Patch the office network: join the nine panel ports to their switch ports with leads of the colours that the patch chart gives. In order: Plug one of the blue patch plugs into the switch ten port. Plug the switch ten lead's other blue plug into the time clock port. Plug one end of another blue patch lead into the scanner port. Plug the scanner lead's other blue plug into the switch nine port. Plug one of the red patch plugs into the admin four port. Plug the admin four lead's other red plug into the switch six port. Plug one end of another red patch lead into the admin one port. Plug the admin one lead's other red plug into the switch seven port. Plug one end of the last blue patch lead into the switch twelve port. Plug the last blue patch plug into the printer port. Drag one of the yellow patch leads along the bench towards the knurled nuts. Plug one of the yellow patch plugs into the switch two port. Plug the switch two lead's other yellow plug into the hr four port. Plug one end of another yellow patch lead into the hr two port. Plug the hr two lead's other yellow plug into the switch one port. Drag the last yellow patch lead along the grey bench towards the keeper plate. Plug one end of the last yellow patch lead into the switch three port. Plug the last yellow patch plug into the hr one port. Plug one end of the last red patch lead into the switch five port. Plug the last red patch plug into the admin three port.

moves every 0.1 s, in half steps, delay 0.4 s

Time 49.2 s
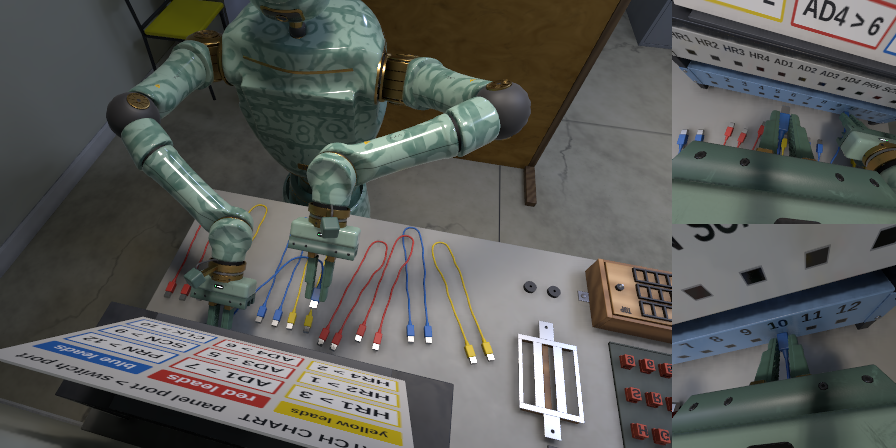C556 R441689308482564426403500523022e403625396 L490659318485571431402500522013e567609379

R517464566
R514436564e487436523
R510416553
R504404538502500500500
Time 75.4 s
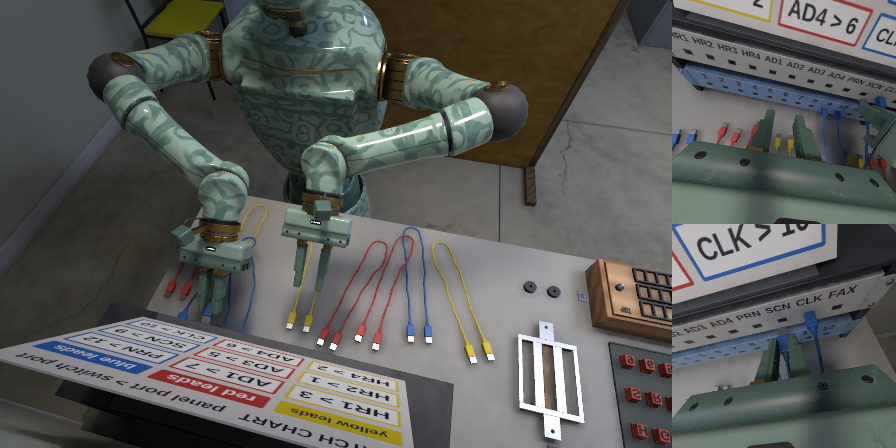C556 R443665314483564425403500523014e400609402 L486658322483564425402500522026e566609378

R494500481
R493500477
R493500479
R494500483
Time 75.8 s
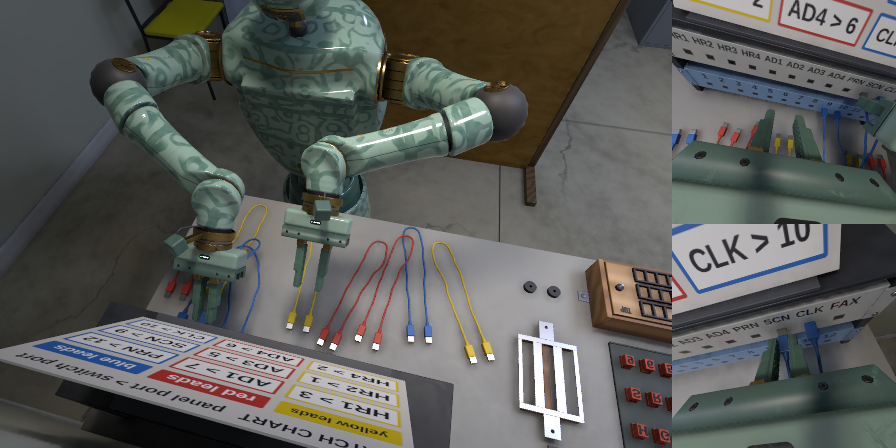C556 R441665310483564425403500523014e401611401 L486658323483564425402500522026e566609378

R496500491
R497500495
R498500498
R498500500
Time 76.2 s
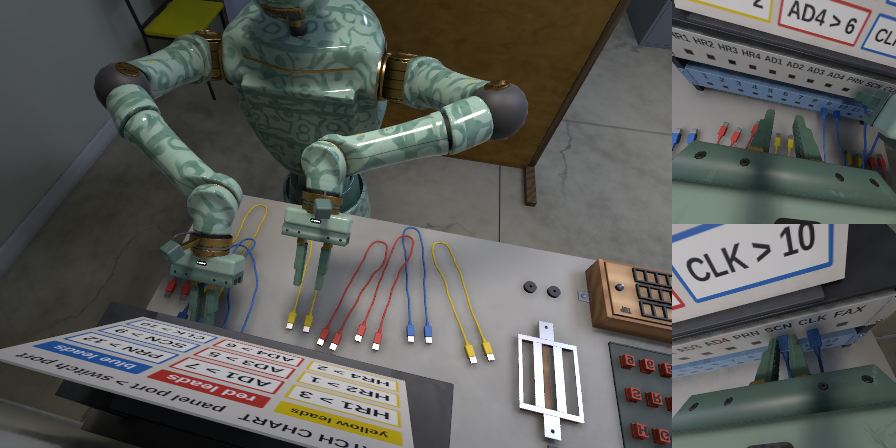C556 R440665307483565426403500523014e402613400 L486658323483564425402500522026e566609378

R500500502
hold
hold
hold
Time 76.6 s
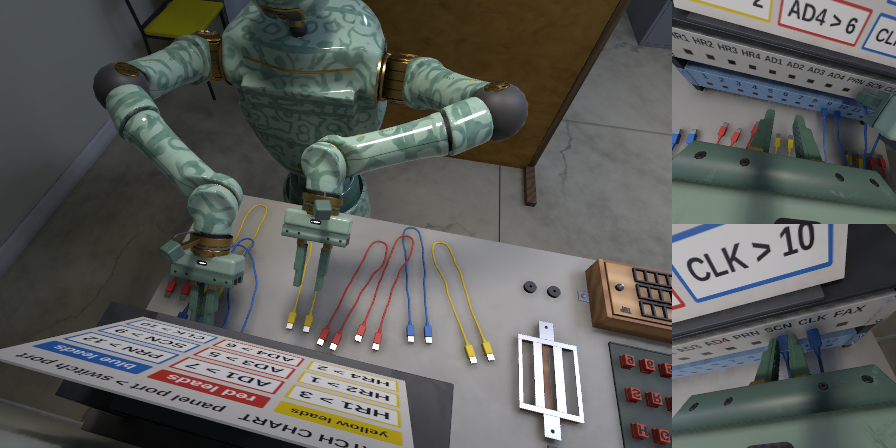C556 R440665307483564426403500522014e401612400 L486658323483564425402500522026e566609378

hold
R500500502500500500513
hold
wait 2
R500490510
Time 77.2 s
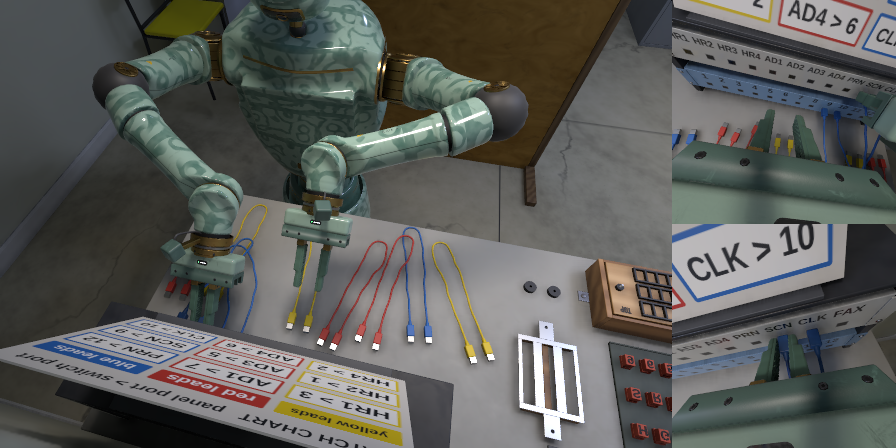C556 R440665307483564425403500523014e401612400 L486658322483564425402500522026e566609378

R506476527e493470516
R509466539
R509466541
R507476529
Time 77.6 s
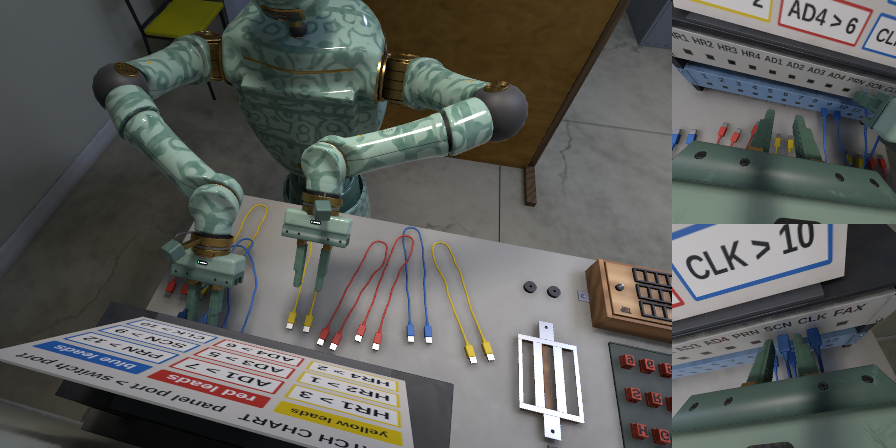C556 R440666308483564425403500523027e401612400 L486658322483564425402500522026e566609378

R503490512
hold
hold
hold
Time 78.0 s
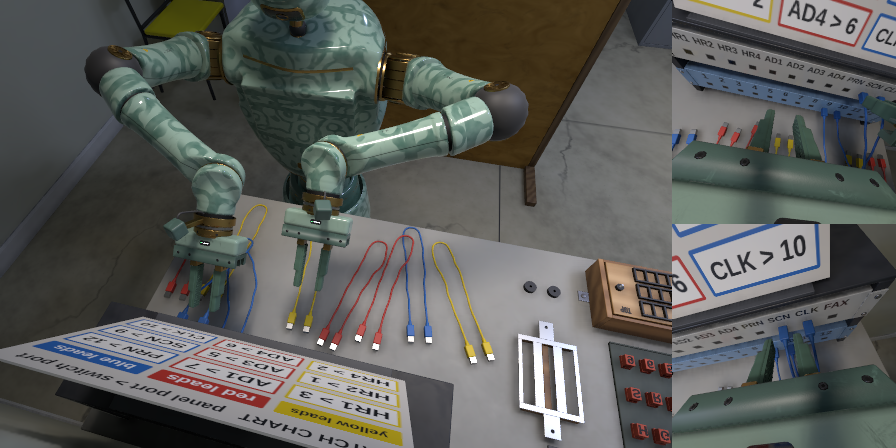C556 R442660315483564425403500522027e400605404 L486658323483564425402500522026e566609378

B500503499
B500511499
B500523500
B501534500
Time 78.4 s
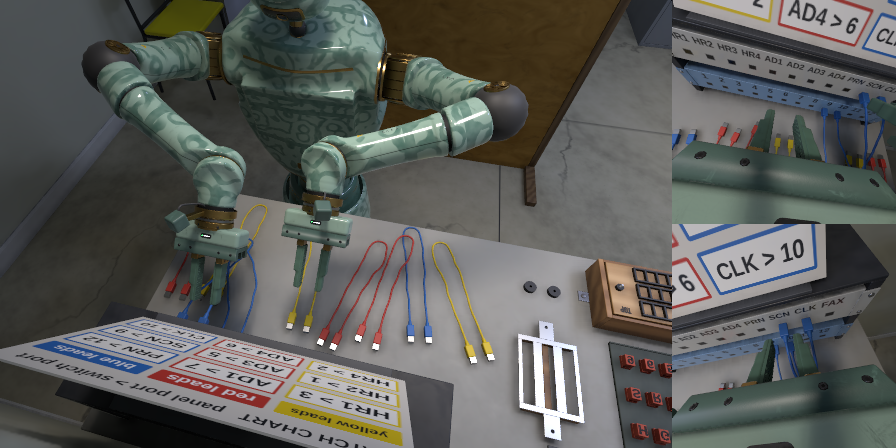C556 R442658316483564425403500523027e399604405 L486658322483564425402500522026e566609378

B501543500
B500549500
B500553500
B501554500
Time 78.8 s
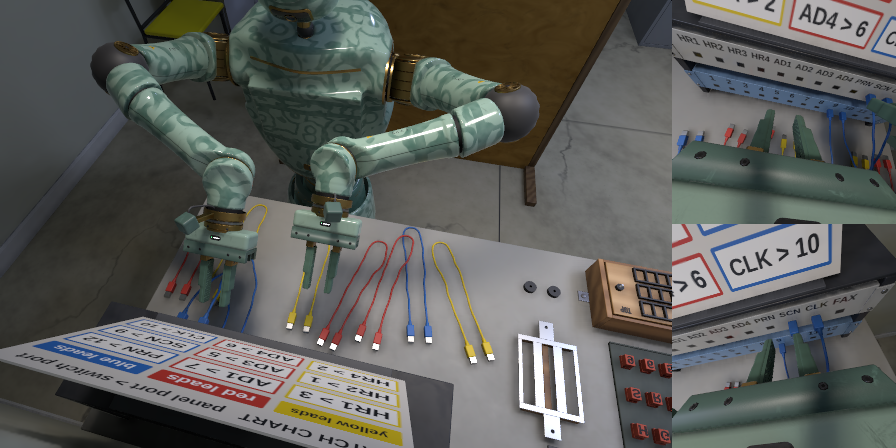C556 R448658315483564425403500523027e404604404 L492658321483564425402500522026e571609377

B501552500
B501547500
B501540499
B500529500
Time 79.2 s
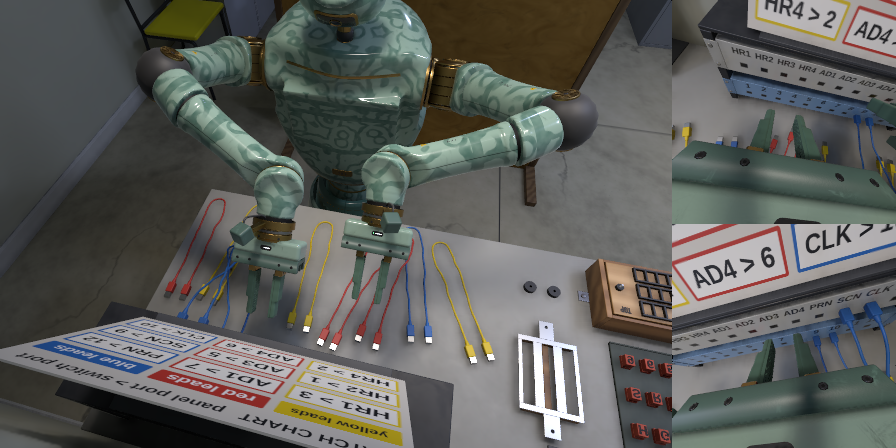C556 R470658310483564425403500523027e425604399 L514658316483564425402500522026e591609372

B500518500
hold
hold
hold
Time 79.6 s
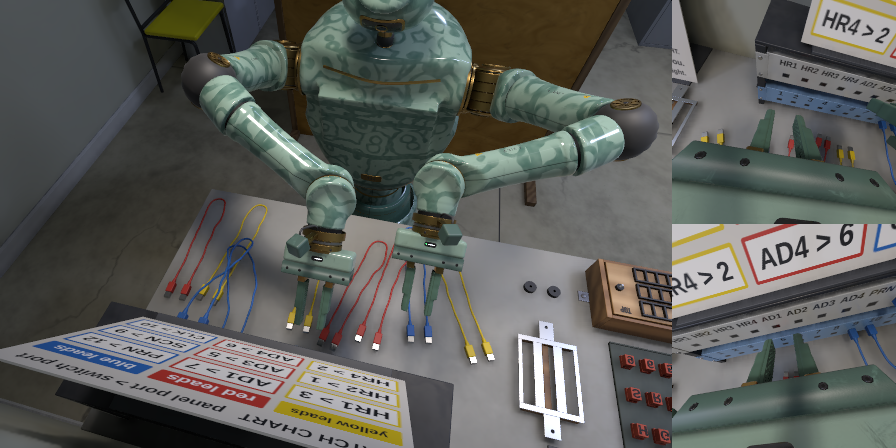C556 R489658305482564425403500523027e445604394 L533658311483564425403500522026e611609367

hold
hold
hold
hold
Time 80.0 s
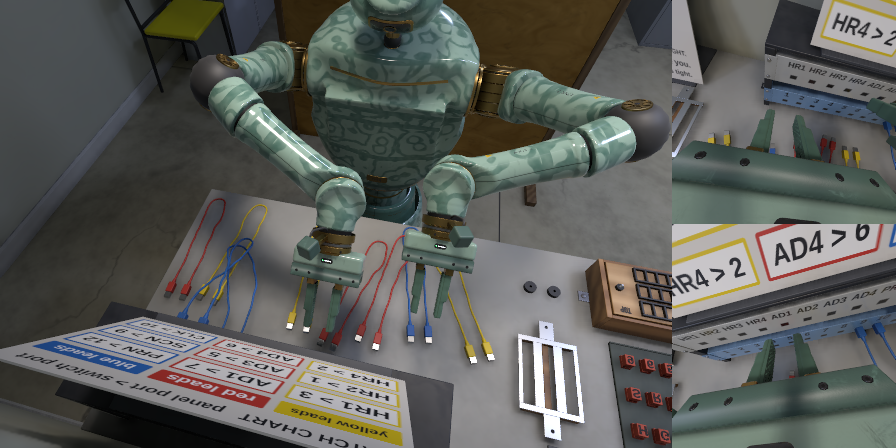C556 R491659304482564425403500523027e449604393 L535658311483564425403500522026e616609366

hold
hold
R507500533508506498500 L499502504508506498500
R515504568516510496500 L500506508518512496500
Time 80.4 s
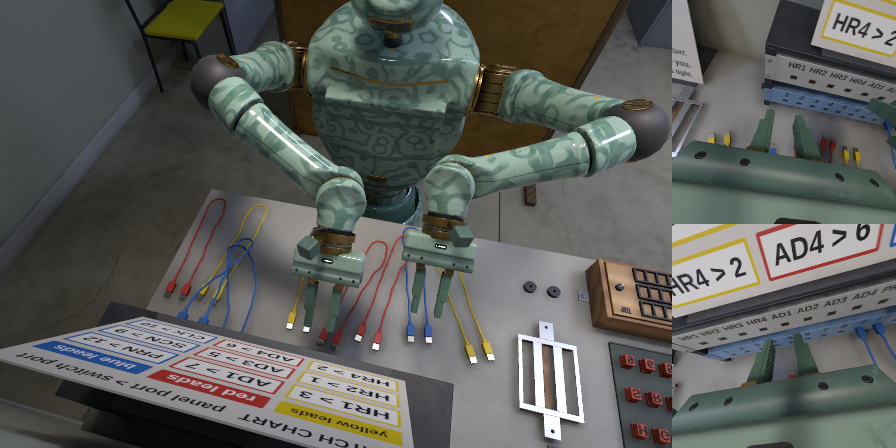C556 R492659304483564425403500523027e449604393 L536658311483564425403500522026e616609366

R522510589520514496500 L503508512525514492500
R521524594520516496500 L503508512527516492500
R515552575512512497500 L500506508523514493500
R509580549500510500500e524504490 L500506508517510494500
R503594522491506504500e532524476 L499504504509506496500
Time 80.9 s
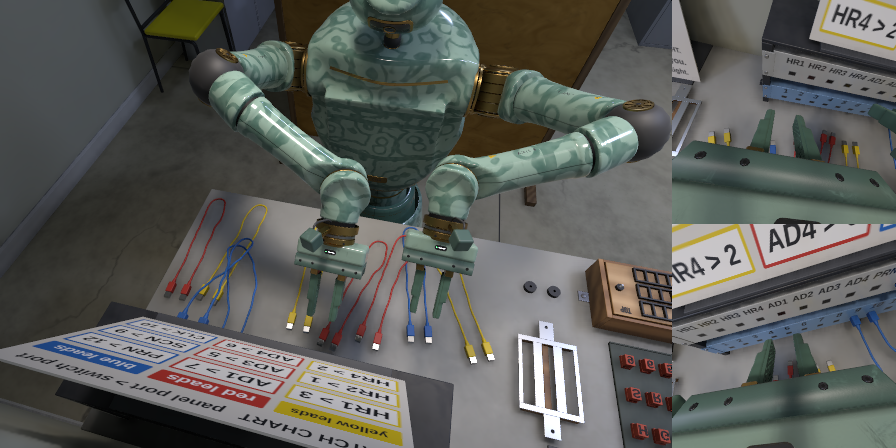C556 R493659311481568429404500527027e449601394 L535659311481569430404500527026e616609367

R501594504485502507500 L500500502
R500580500487500505500
R498562500489500505500
R498540498493500504500
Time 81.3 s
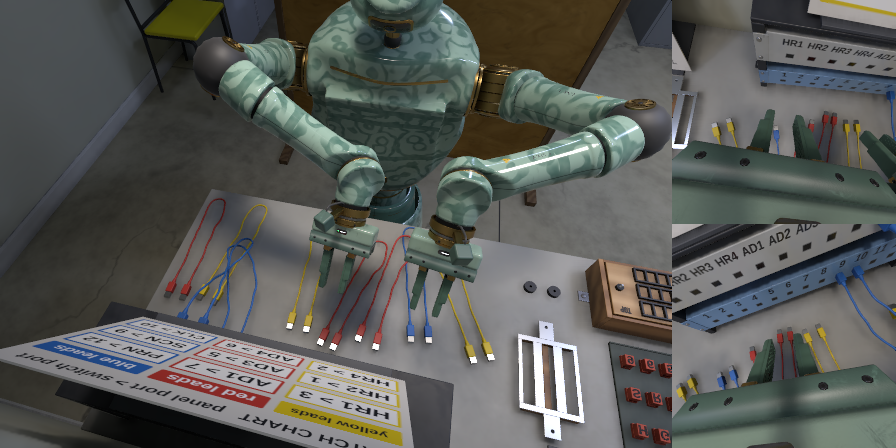C556 R497670327476573436407501536027e453599395 L536661313479581446407500536026e617610367

R500520500
R500506502498500500500
R500500502
hold
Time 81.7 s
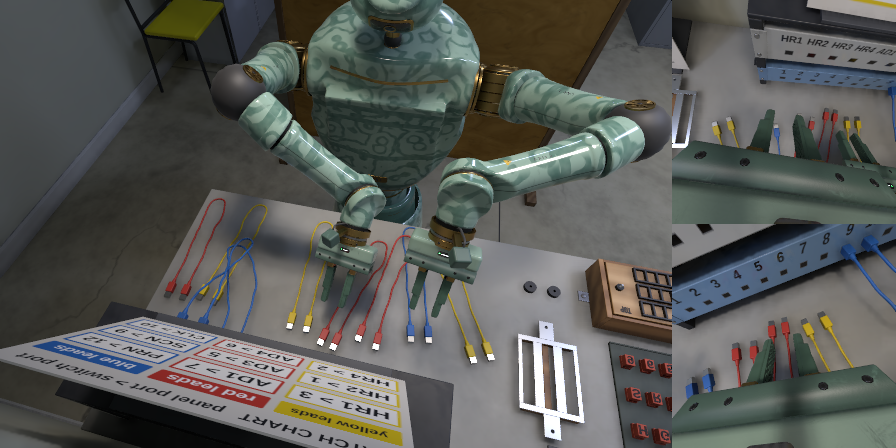C556 R497688327473566430407500536027e459608389 L535661313479582447407500537026e616609367

hold
hold
hold
hold
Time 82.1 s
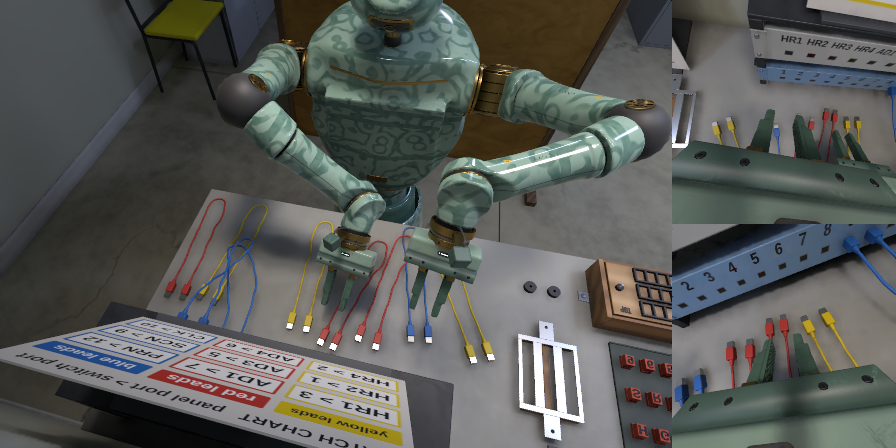C556 R497691327472564428407500536027e460610388 L536661313479582447407500537026e616609367

L502498502
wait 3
R492512481500504500494
R483526463500506500500e484552483
R483528463500504500500e480554484
R486524472e490536490
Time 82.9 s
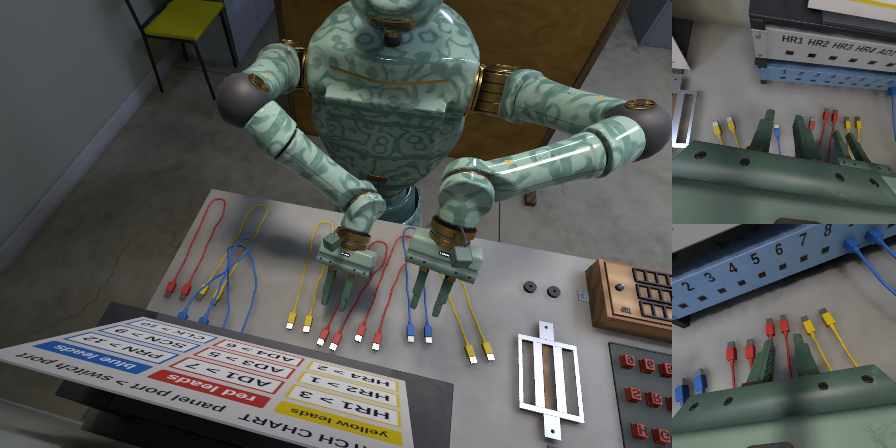C556 R497691327472564428407500536027e460610388 L536661313479582447407500537026e617609367

R489520478e486536493
R492518481e482540494
R493514487e487528497
R494510493500502500500
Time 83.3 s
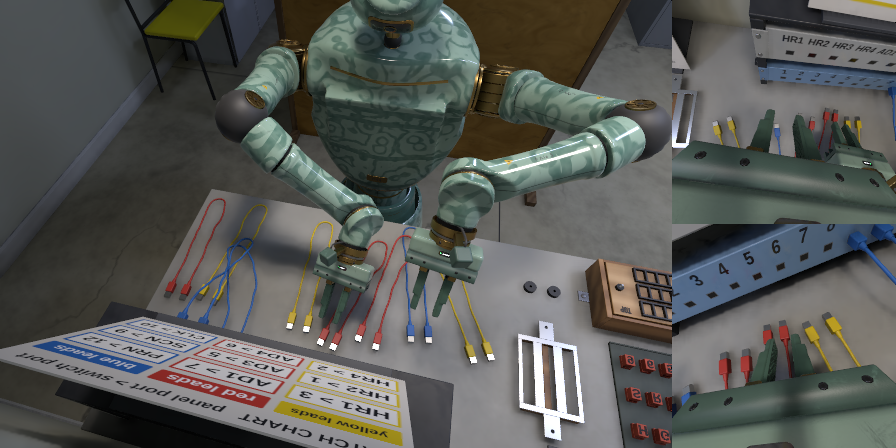C556 R494696321470564430408500539021e457617386 L536661313479582447407500537026e617610367

R499508496
R500508498
hold
hold
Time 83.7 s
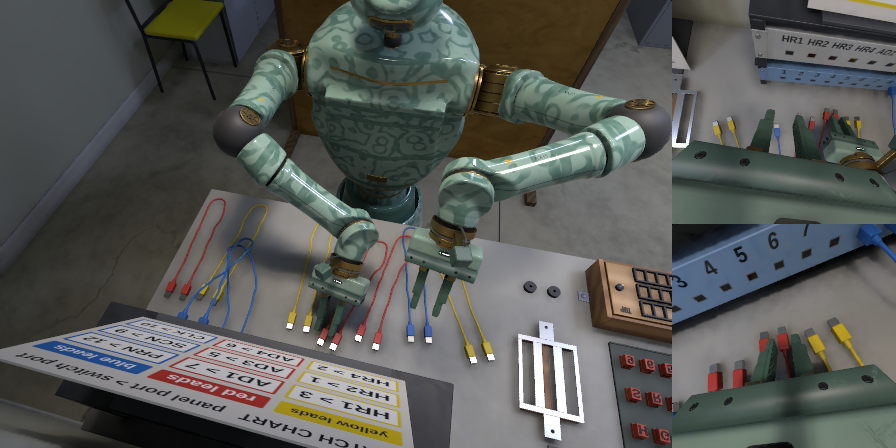C556 R492700316470564430408500539021e455624384 L536661313479582447407500537026e617610367

R500502500500500500479 L500500500
hold
hold
hold
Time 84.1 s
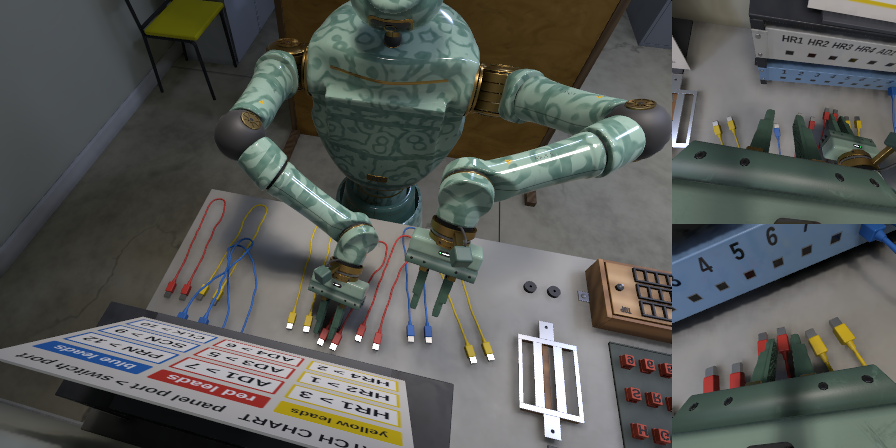C556 R492701316470564430408500540021e455626384 L536661314479582447407500537026e617609367

R500498502
R504478518
R506456538 L495498503
R503446559 L472496514498500500500
R492448576502500500500 L446498524
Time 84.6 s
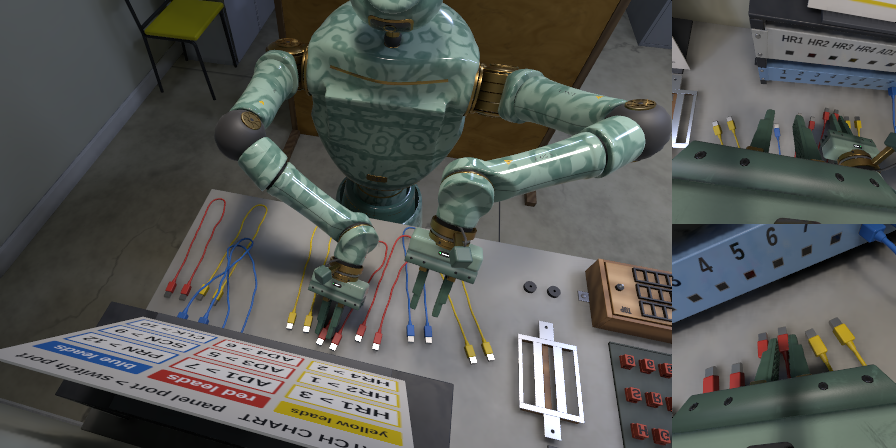C556 R492701316469564430408500540014e455626384 L536661313479582447407500537026e617610367

R471456580508500498500 L423498532496500501500
R454466578511500495500 L410500537494500501500
R441474573515498493500 L408510537495500503500
R431480567519498492500 L413524534493500504500e418494492
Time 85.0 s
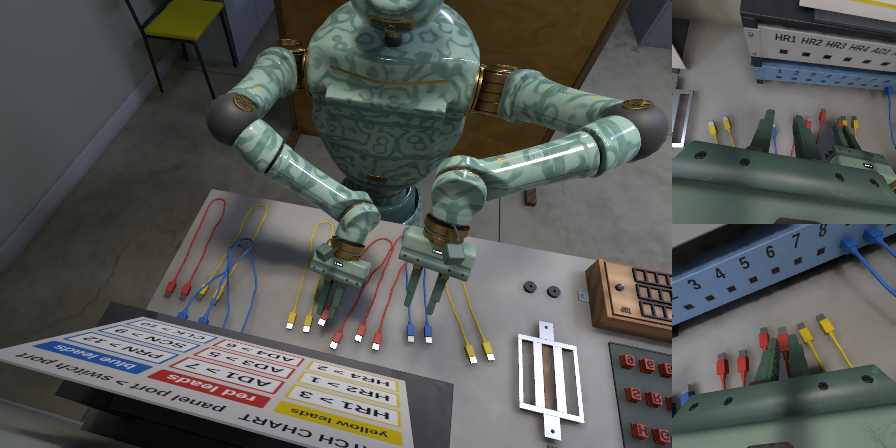C556 R493692325470564429408500539014e453619386 L532661315479582446407500537026e615609366

R429484565521498493500 L430550524487500505500e428510490
R432486562521498493500 L448572516483502508500e445532484
R444488552517500494500 L473588506483502508500
R459492538511500495500 L492592500483500508500
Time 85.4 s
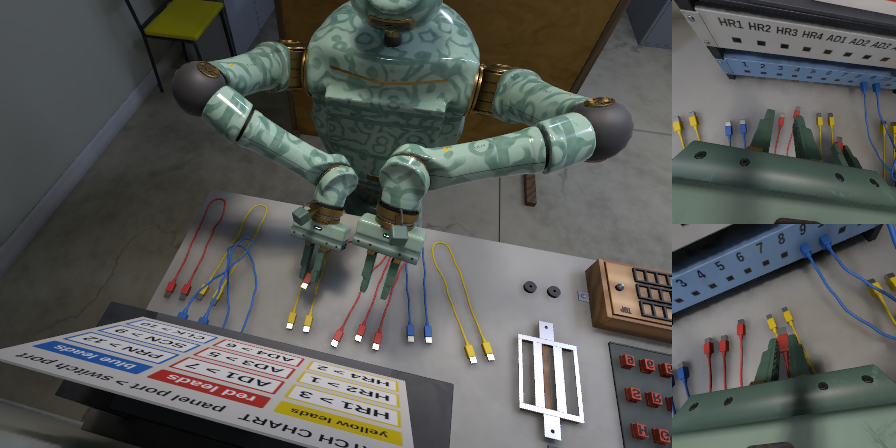C556 R482686341474572435407501538014e440608395 L512663323478579443407500537026e599606363

R478494521 L499582496485500507500
R494498508504500499500 L502562498489500505500
L502538500492500502500
L502520500
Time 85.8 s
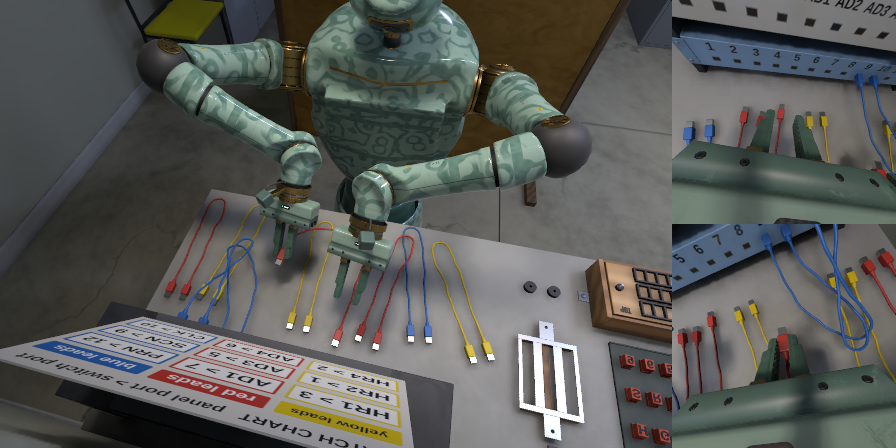C556 R468683353479581445407500537014e421606408 L503680325474571434407500537026e586611360

hold
hold
hold
L492514494500492500500
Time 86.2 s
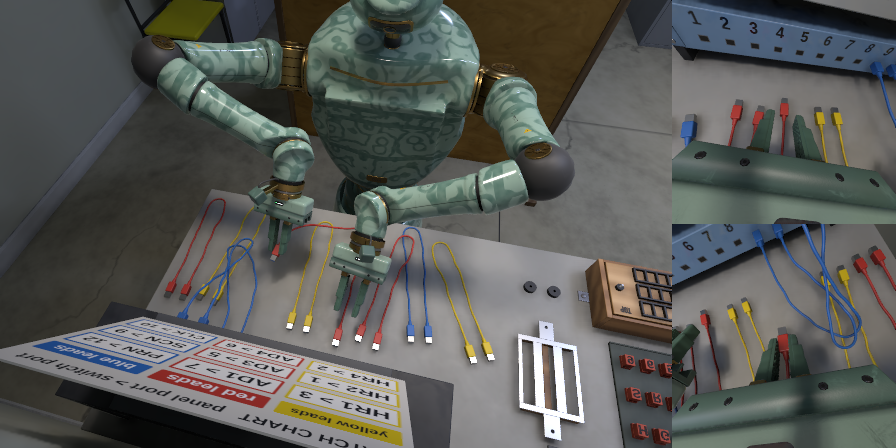C556 R466683355479582447407500537014e418606412 L502691325472565429407500537026e583622357

L486526485500484500500
L485530479498484500500
L489526478498490500500
L493522477500496500500
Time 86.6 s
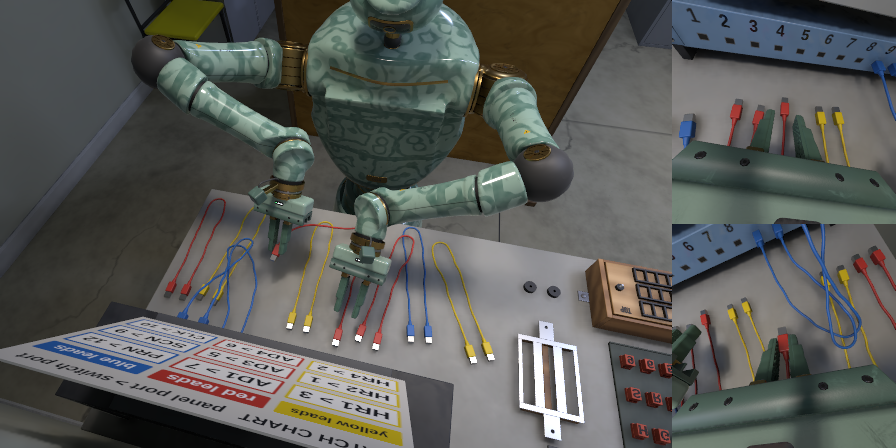C556 R466683355479582447407500537014e418606412 L502692324473565429407500536026e583623357

L495520479
L497514486
L499510494
L499506496
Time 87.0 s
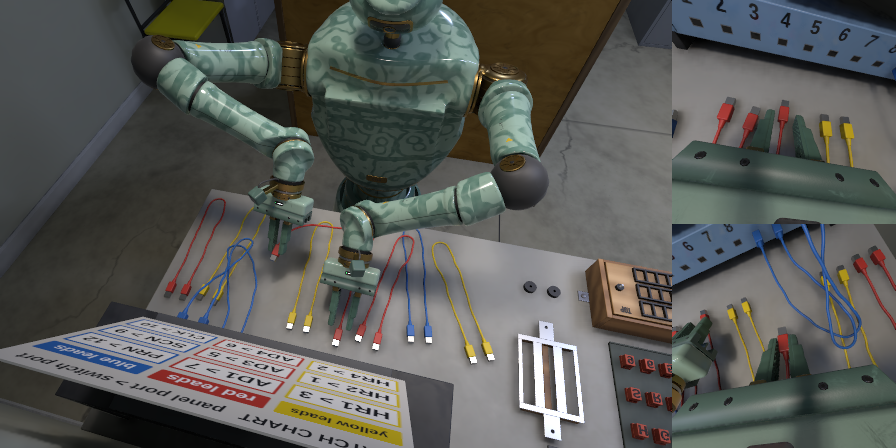C556 R466683355479582447407500537014e418606412 L499699319480564426404500527026e575628357

L499506496
hold
L499508496500500500473
hold
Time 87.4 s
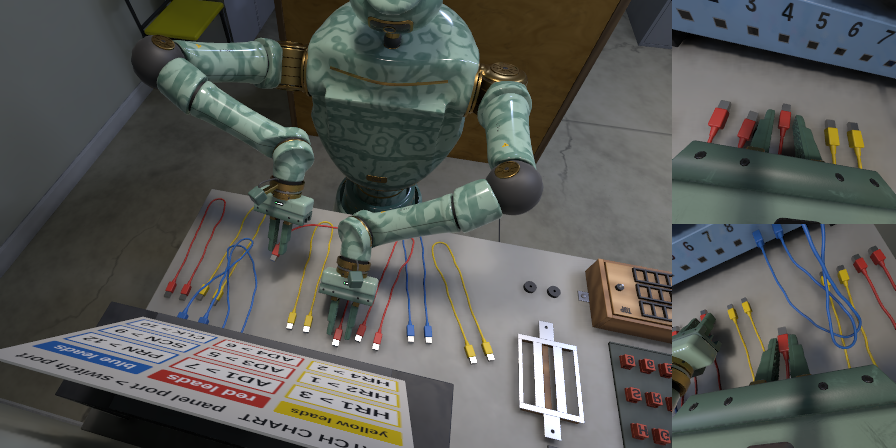C556 R466683355479582447407500537014e418606412 L499702317480564426404500527026e574631356

hold
hold
R500494498 L504502499
R500470498 L505476505
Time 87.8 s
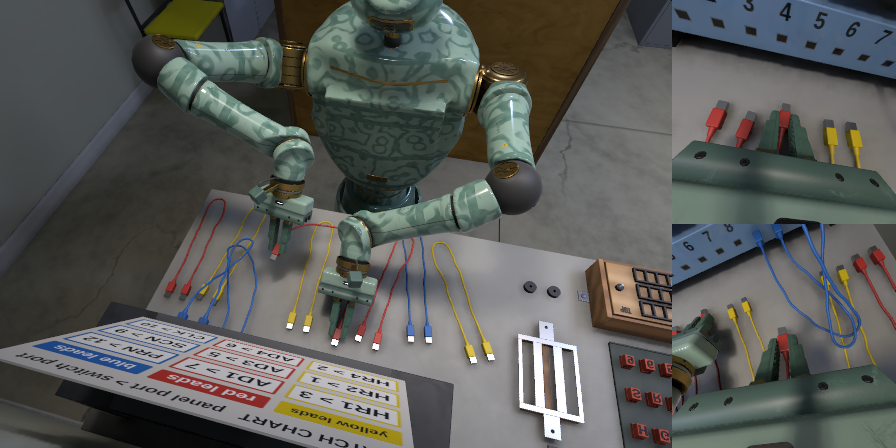C556 R466683355479582447407500537014e418606412 L498702317479564426404500527014e574632356

R500444500 L507442513
R496422499498500502500 L504410516
R488416490497498503500e496462538 L503398512500498500500
R468430468494494501500 L499394506
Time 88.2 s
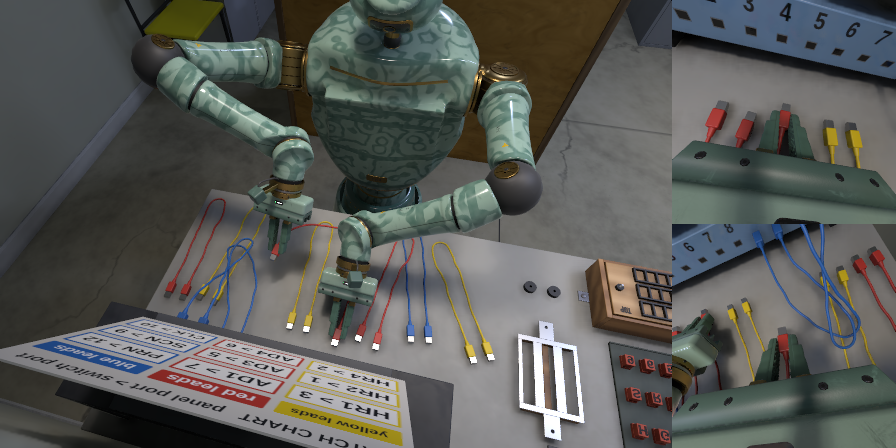C556 R466682355479582447407500537014e418606412 L498702317479564426404500527013e574632356

R450450450492492502500 L495394503
R437470438488490503500 L477402499500498500500
R434484435487488505500 L460416495500496500500
R432490433485490505500 L438460489500496500500e440486518
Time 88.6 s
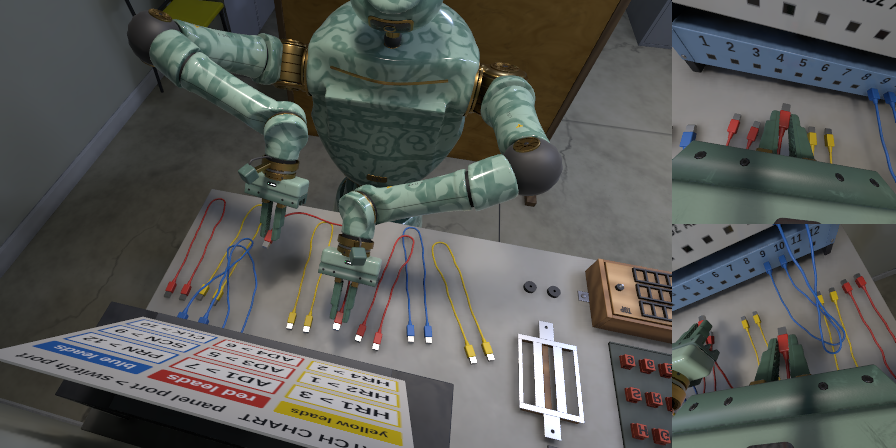C556 R464665353479581445407500536014e417599419 L499682319480564426404500526013e578620358

R435494437484490504500 L427512486498496500500
R445496447488490503500 L446560488498496500500
R461496462490494502500e491516504 L474590494
R483496481494496501500 L492600490
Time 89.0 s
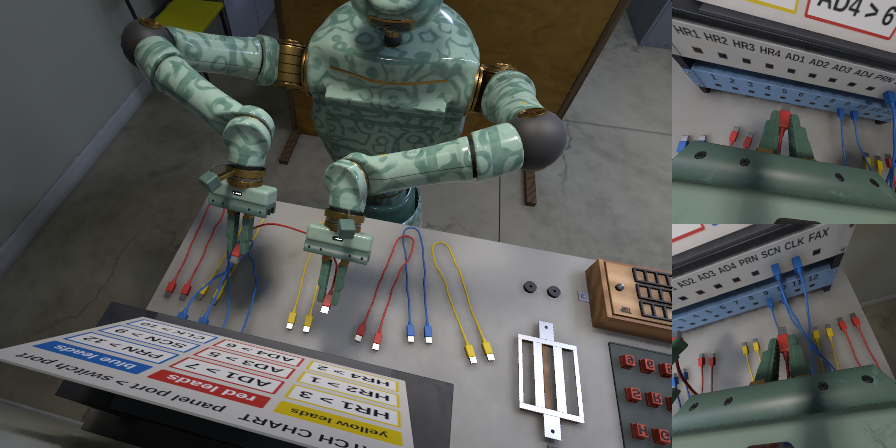C556 R450659339481576438404500528014e410605424 L493663318481565426403500525013e576609362

R497498495 L496596480
L492568465
L490538455
L494516464
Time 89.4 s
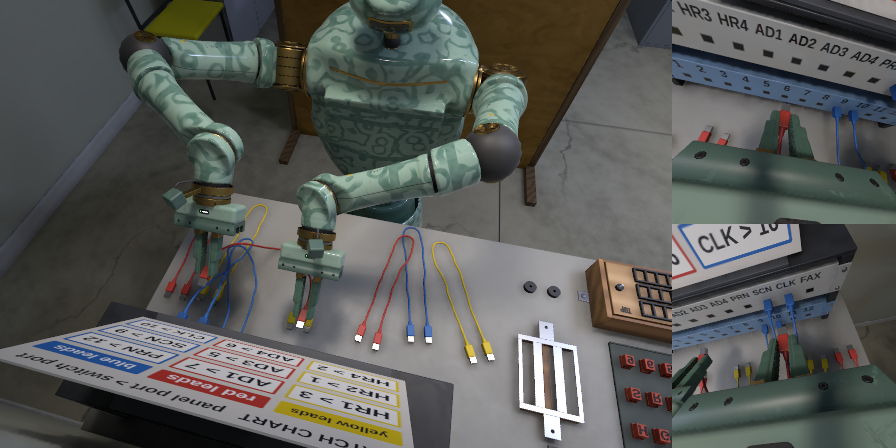C556 R439658329484571431403500523014e406612425 L483677316483565426403500522013e562617363

L498506480
hold
hold
R500498502
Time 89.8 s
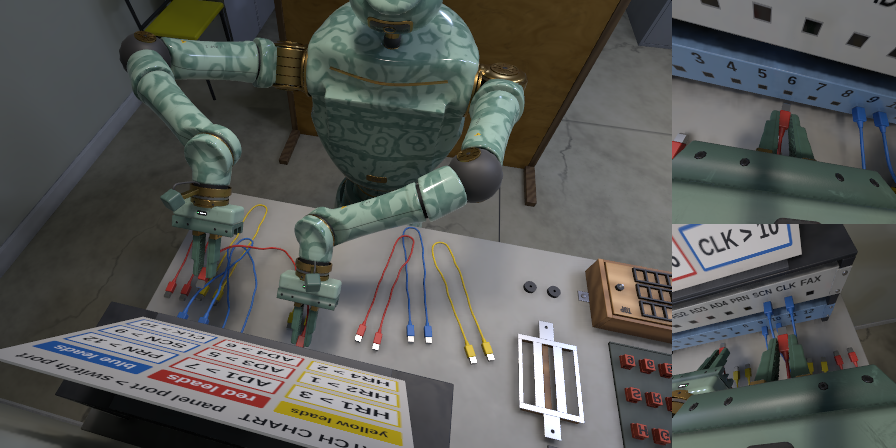C556 R439659328484571431402500522014e405612425 L481690308483565426402500522013e558629361

hold
L500500500
L498500492
L495500487
L494498483
L496498484
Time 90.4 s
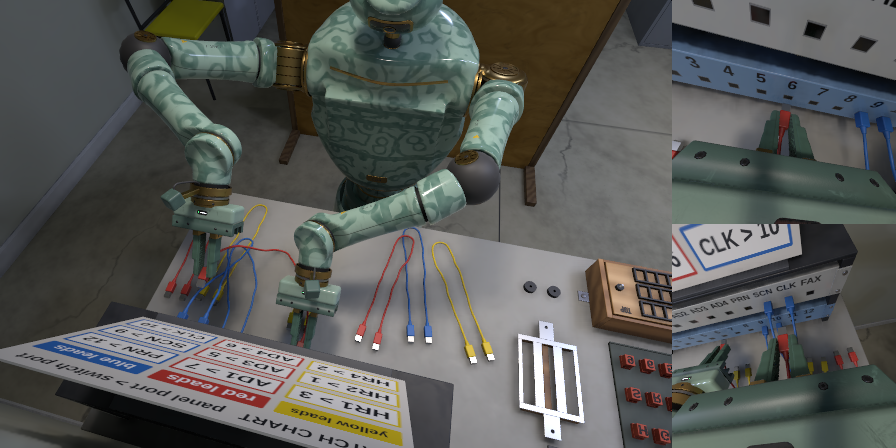C556 R439659329484571431402500522014e405612425 L480690306483564425403500522013e558630361

L498498484
L498498482
L498498480
L498498480
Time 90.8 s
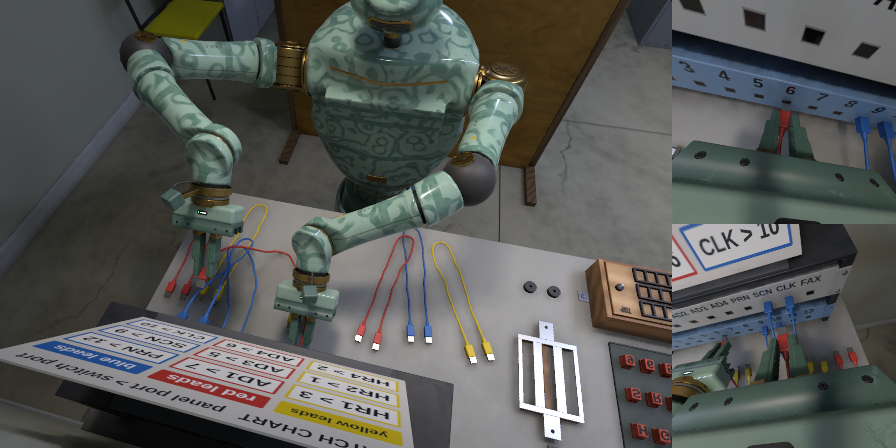C556 R439659329484571431402500522014e405612425 L479690303483565426403500522013e556632362

L498498480
hold
L501498494
L502498500
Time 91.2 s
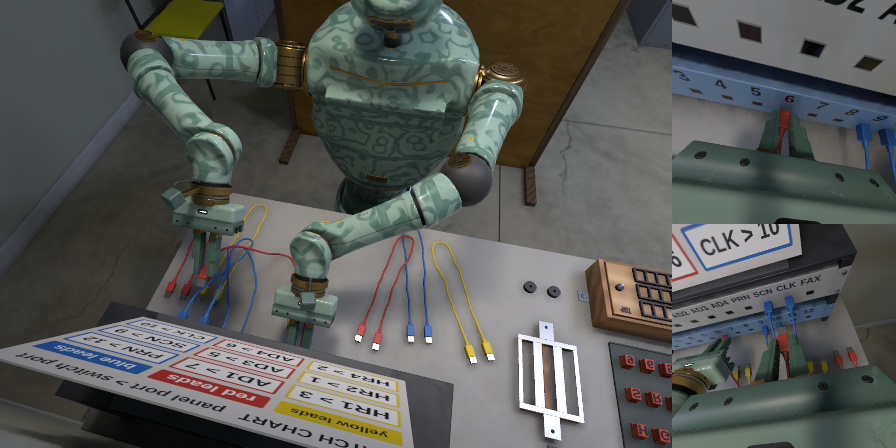C556 R439658329484571431402500522014e405612425 L479690301483565426403500523013e555633362

L502498502
L503498503
hold
hold
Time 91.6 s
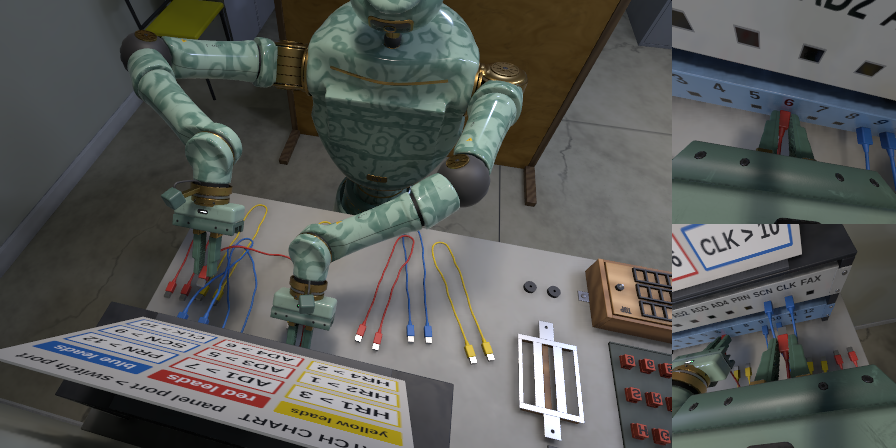C556 R439658329484571431402500522014e405612425 L479690300483565426403500522013e555634362

L501498504500500498513
Le495492503
hold
hold
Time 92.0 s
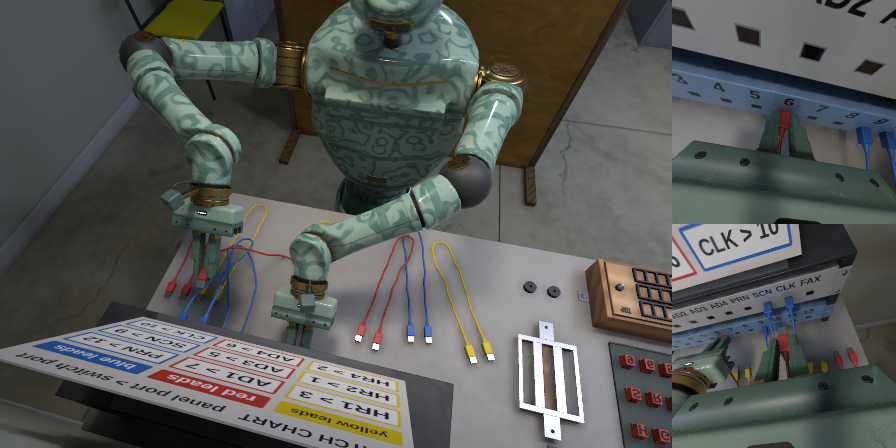C556 R439659328484571431402500522014e405612425 L479691300482564426403500523013e555634362

L503498505
L509490531
L513478559
L515452566
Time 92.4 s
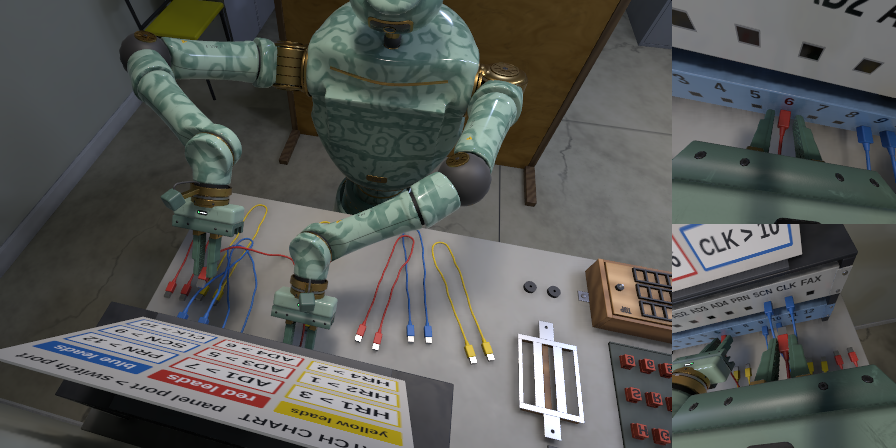C556 R439658329484571431402500522014e405612425 L479690300483564425403500523026e555633362

L514428560
L512410544502498500500
R504500499 L515402529e522432514
R526500488498500500500 L537410518e546434512
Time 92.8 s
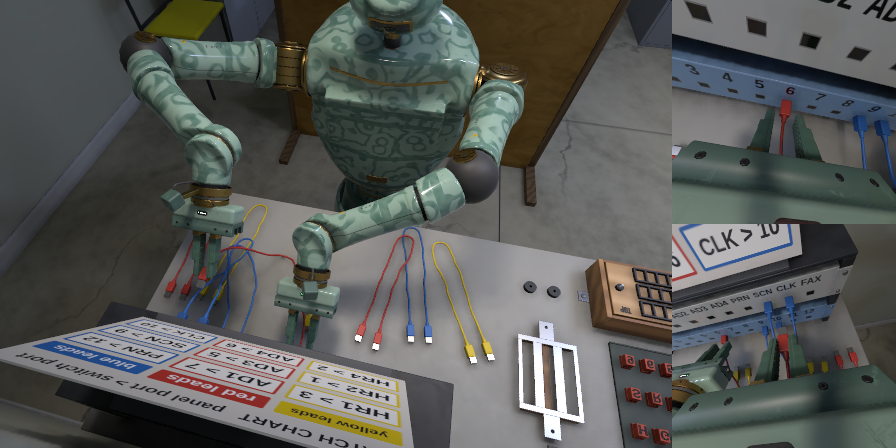C556 R439659328484571431402500522014e405612425 L480688307483564425403500523026e558629362

R550500476494500501500 L564426512500500500500
R571502468492502502500 L589452505
R580506462492500502500 L598478498
R577510452492500502500 L587490495
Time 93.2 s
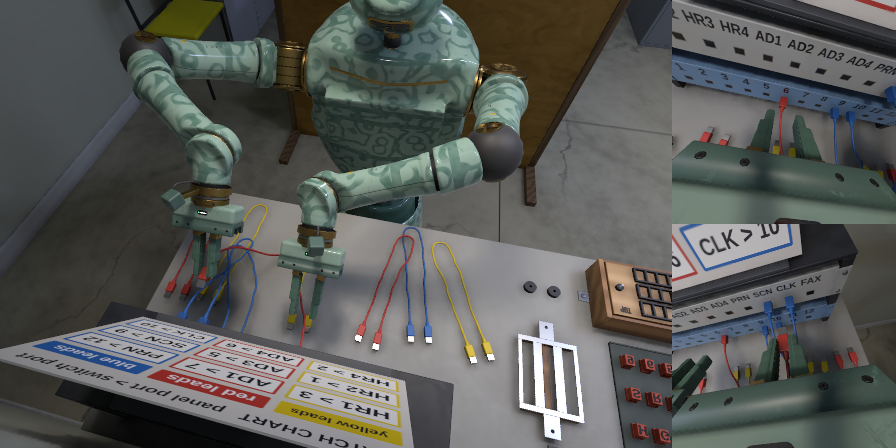C556 R440659328484571431402500522014e406612425 L483670317483564425403500522026e563614363

R566516448492500502500 L567494497
R537520453 L537496500
R508522463
R495516477 L500498500
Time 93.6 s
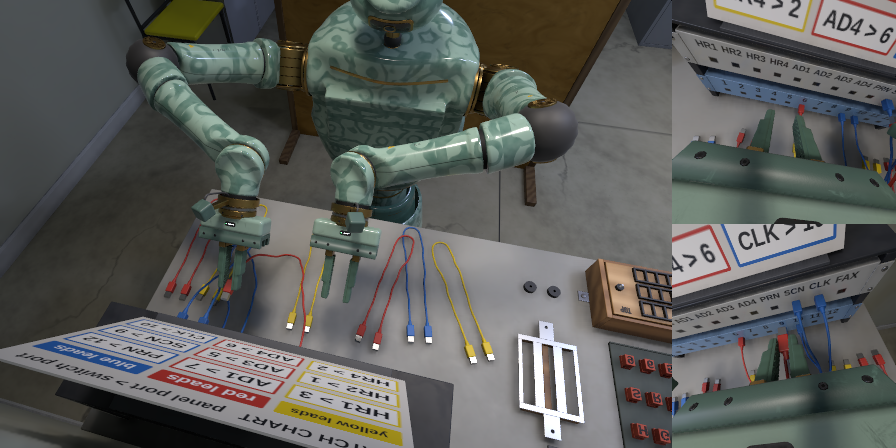C556 R454660321483567428403500522014e414610414 L501659318482564425403500523026e581606363

R495508489
R499500496498500500500 L502498502
hold
R498500502
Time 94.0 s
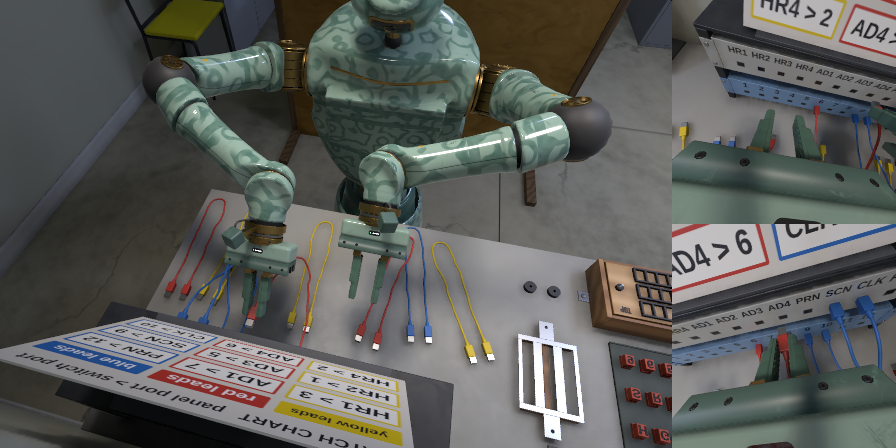C556 R463664311483565426403500523014e423612404 L510658317483564425403500523026e590605363

hold
hold
hold
R495500495
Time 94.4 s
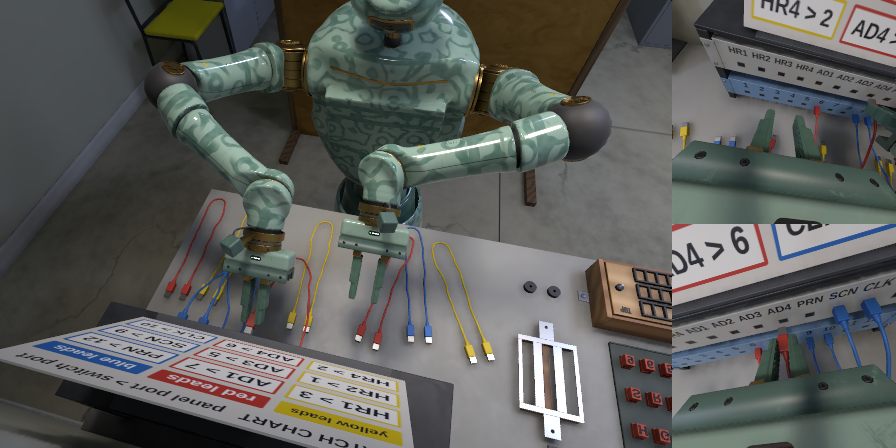C556 R462665309483564425403500522014e423613403 L510658317483564425403500522026e590605363

R491502488
R492502483
R494498483
R496496482
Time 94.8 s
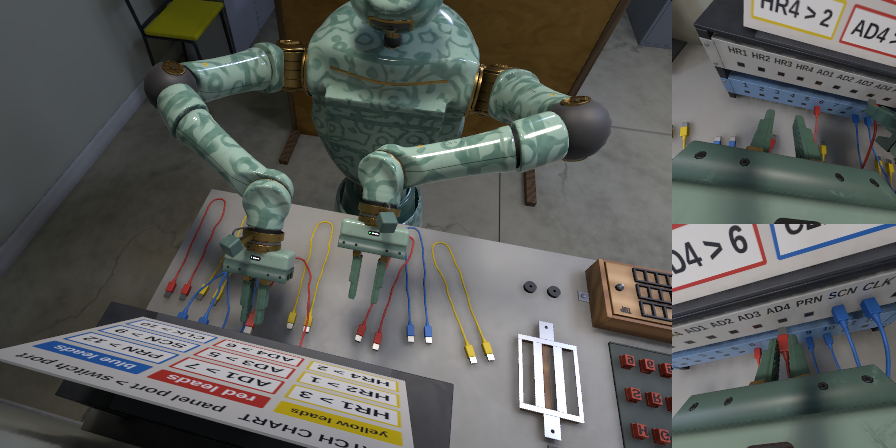C556 R462665309483564425403500522014e423614403 L510658317483564425403500522026e590605363

R494498483
R494498481
R493498479
hold
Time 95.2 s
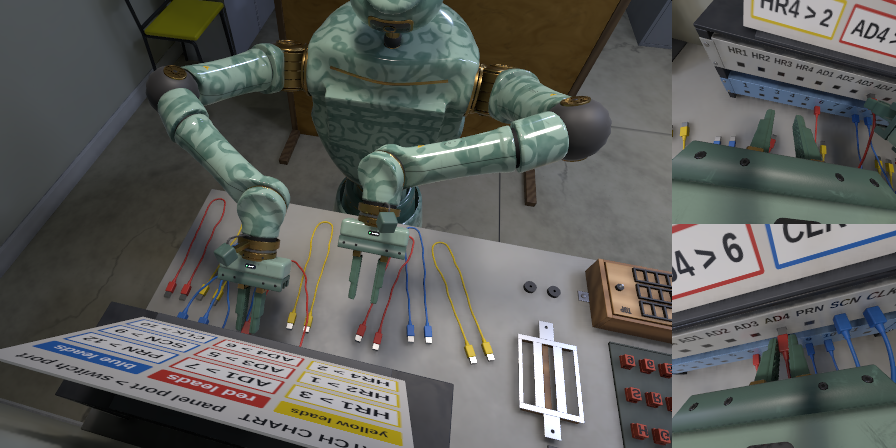C556 R460666305483565426403500522014e424615401 L510658317483564425403500522026e590605363

hold
R497498495
R498498498
R498498502
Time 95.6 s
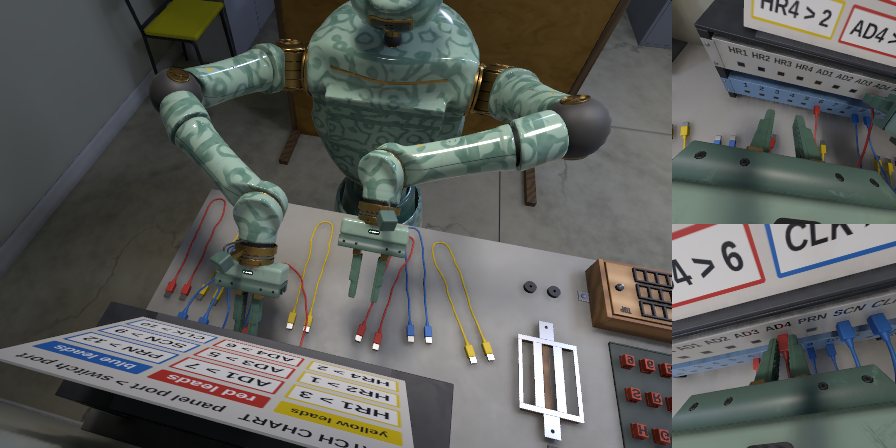C556 R460666303483565426403500522014e425616400 L510658318483564425403500522026e590605363

hold
R500498502
hold
hold
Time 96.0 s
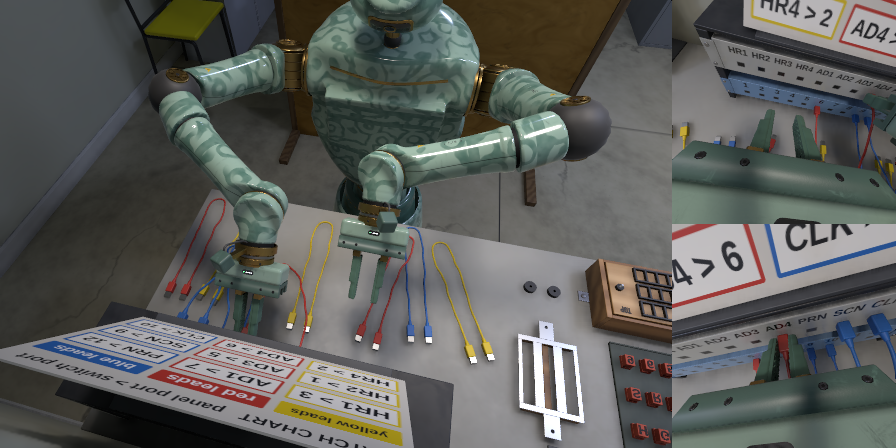C556 R460666303483565426402500522014e425616400 L510658317483564425403500522026e590605363

hold
R499498504
hold
hold
R499498504500500500513
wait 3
R503496505 L503500503502500500500
